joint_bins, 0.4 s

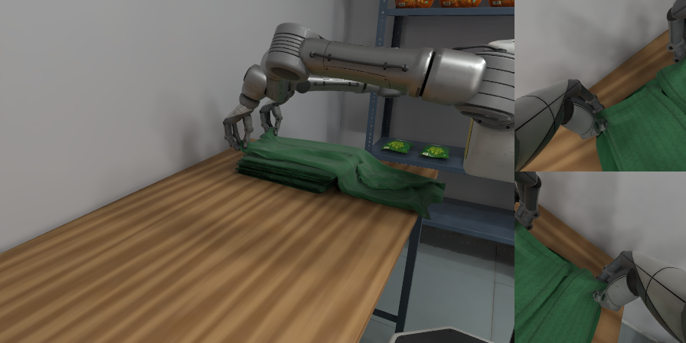R joints 69 36 -59 77 56 -76 49, 795 -150 83, -19 -1 -98, 98 6 -19, 1, tips 18 45 132, 25 63 135, 7 63 135, -11 59 131. L joints 96 31 -103 75 79 -55 76, 791 47 85, -18 -1 -98, -98 -6 18, 0, tips 18 -45 132, 25 -60 135, 6 -61 134, -11 -59 132. Torso joints 653. Base. Camera 31 1051 475, 53 -76 -36, -82 -57 0

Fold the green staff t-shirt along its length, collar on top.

140 132 130 130 141 116 127 1 128 122 130 128 130 129 127 129 129 128 126 128 137 135 136 134 140 116 120 1 129 127 128 128 129 128 128 129 128 128 129 128 128 128 128 128
